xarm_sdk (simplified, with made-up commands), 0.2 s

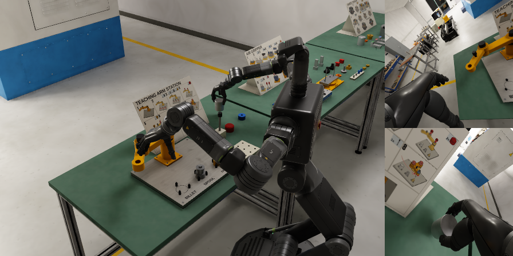R 509 -462 100, 0 0 -100, 94 -34 0, 48, tips 15 16 124, 24 79 125, 6 80 125, -10 41 57, -21 41 53. L 401 476 384, 0 0 -100, -100 1 0, 96, tips 15 12 123, 21 -106 124, 4 -106 125, -13 -107 122, -28 -104 102. Base. Camera -205 1503 1234, 35 -77 -53, -92 -40 -3
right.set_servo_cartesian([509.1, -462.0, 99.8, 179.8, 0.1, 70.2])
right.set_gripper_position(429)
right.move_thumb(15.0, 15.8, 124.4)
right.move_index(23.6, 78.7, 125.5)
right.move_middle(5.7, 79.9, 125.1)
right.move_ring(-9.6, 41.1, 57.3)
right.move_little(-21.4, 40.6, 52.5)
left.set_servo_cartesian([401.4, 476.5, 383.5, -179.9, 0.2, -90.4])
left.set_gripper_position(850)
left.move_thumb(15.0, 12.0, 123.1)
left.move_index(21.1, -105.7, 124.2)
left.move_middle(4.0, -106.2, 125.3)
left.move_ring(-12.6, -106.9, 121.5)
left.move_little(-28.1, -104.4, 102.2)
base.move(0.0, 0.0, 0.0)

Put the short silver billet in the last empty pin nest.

right.set_servo_cartesian([505.5, -405.5, 120.2, 179.9, 0.2, 70.3])
right.set_gripper_position(301)
right.move_thumb(17.2, 45.3, 117.2)
right.move_index(22.4, 63.8, 122.8)
right.move_middle(5.6, 64.9, 121.1)
right.move_ring(-10.1, 41.7, 56.7)
right.move_little(-21.4, 41.5, 50.7)
left.set_servo_cartesian([401.4, 477.3, 383.0, -179.9, 0.2, -90.4])
base.move(0.0, 0.2, 0.0)
